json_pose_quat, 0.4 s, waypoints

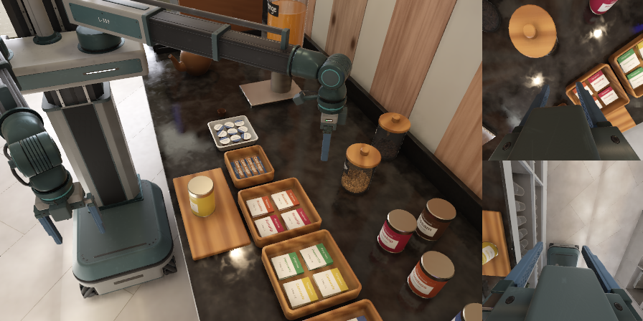R 705 67 173, 0 0 -100, 0 -100 0, 80. L 627 713 173, 4 6 -100, 84 -54 0, 54. Camera 1242 268 828, -68 22 -70, 31 95 0
{"right": {"position": [0.705, 0.067, 0.173], "rotation": [0.001, 1.000, 0.000, -0.001], "gripper": 0.080}, "left": {"position": [0.627, 0.713, 0.173], "rotation": [0.016, -0.876, -0.481, -0.032], "gripper": 0.054}}

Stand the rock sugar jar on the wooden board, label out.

{"right": {"position": [0.705, 0.066, 0.173], "rotation": [0.000, 1.000, 0.000, -0.001]}, "left": {"position": [0.637, 0.837, 0.174], "rotation": [0.022, -0.897, -0.439, -0.045]}}
